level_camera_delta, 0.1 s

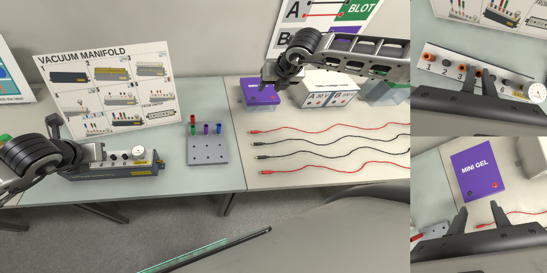R 227 373 482, 2 89 46, 100 0 -4, 50. L -318 434 245, -9 87 49, 98 0 18, 15. Base. Head -18 54. Camera 538, 0 81 59, 100 0 0

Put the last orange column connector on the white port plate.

R500500500 L500504500500500500485 B500500500
